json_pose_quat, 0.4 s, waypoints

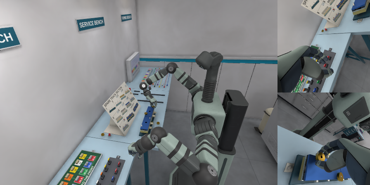R 441 -197 91, 0 0 -100, -87 50 0, 17, tips 11 25 104, 20 54 105, 4 53 104, -9 36 47. L 428 374 152, 0 0 -100, -90 43 0, 24, tips 13 -21 104, 19 -57 105, 5 -57 105, -8 -34 55. Base. Camera 234 893 842, 26 -84 -48, -96 -26 -6
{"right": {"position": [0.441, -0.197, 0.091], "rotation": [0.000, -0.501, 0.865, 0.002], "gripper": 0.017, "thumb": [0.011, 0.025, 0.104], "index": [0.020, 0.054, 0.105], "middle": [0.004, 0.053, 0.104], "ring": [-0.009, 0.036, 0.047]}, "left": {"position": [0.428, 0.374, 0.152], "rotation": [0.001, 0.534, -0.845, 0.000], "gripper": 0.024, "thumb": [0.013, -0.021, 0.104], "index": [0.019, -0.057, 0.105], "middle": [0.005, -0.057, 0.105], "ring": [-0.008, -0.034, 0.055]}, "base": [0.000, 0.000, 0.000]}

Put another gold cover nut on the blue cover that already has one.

{"right": {"position": [0.441, -0.196, 0.086], "rotation": [-0.002, -0.285, 0.958, 0.002], "gripper": 0.002, "thumb": [0.015, 0.044, 0.097], "index": [0.017, 0.040, 0.100], "middle": [0.005, 0.046, 0.102]}, "left": {"position": [0.428, 0.373, 0.152], "thumb": [0.012, -0.020, 0.105], "middle": [0.005, -0.057, 0.104]}, "base": [0.001, 0.000, 0.000]}
